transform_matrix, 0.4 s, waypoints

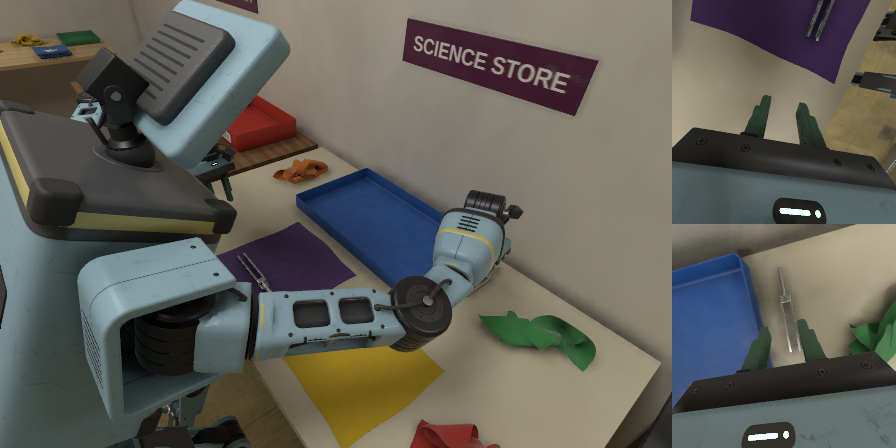R 740 -344 82, 38 -1 -93, -5 -100 -1, 38. L 355 239 121, 1 -27 -96, -100 -8 1, 36. Base. Camera 20 -606 714, 53 59 -62, 76 -65 2
right matrix: 0.925 -0.049 0.377 0.740 -0.048 -0.999 -0.014 -0.344 0.377 -0.005 -0.926 0.082; gripper: 0.038
left matrix: 0.078 -0.997 0.015 0.355 -0.961 -0.079 -0.267 0.239 0.267 0.007 -0.964 0.121; gripper: 0.036
base: 0.000 0.000 0.000

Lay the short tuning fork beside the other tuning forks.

right matrix: 0.924 -0.051 0.379 0.759 -0.046 -0.999 -0.021 -0.347 0.380 0.002 -0.925 0.013
left matrix: 0.077 -0.997 0.015 0.355 -0.960 -0.079 -0.267 0.238 0.267 0.006 -0.964 0.121
